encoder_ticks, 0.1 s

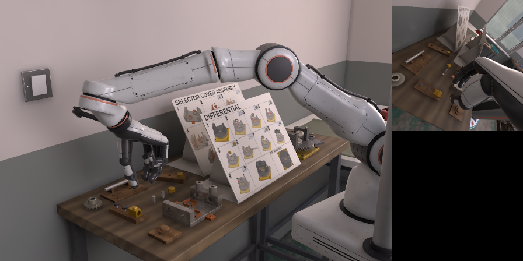R joints -58 47 57 -73 128 88, 485 461 997, 0 -1 -100, 25 -97 1, 31, tips 21 40 177, 34 93 178, 9 92 178, -14 57 94, -31 55 85. Torso joints 516. Base. Camera -458 970 1457, 77 -57 -29, -60 -80 -2
1392,2581,2699,1220,3505,3045,31,21,40,177,34,93,178,9,92,178,-14,57,94,-31,55,85,516,0,0,2048

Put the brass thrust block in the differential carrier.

1394,2607,2707,1260,3452,3099,31,21,41,176,34,93,178,9,92,178,-14,57,94,-30,55,85,516,0,0,2048
